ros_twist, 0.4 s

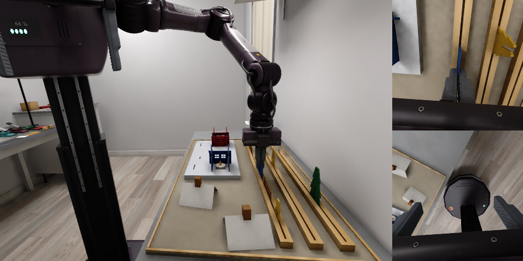R 438 69 378, 0 0 -100, 0 -100 0, 110. L 318 529 59, 0 0 -100, 56 83 0, 2. Base. Camera 739 104 349, -87 41 -27, 45 89 -7

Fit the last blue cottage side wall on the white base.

right_twist: {linear: {x: 0.000, y: 0.000, z: 0.000}, angular: {x: 0.00, y: 0.00, z: 0.00}}
right_gripper: {position: 0.110}
left_twist: {linear: {x: -0.014, y: -0.017, z: 0.113}, angular: {x: 0.01, y: 0.00, z: -0.22}}
left_gripper: {position: 0.000}
cmd_vel: {linear: {x: 0.000, y: 0.000}, angular: {z: 0.000}}
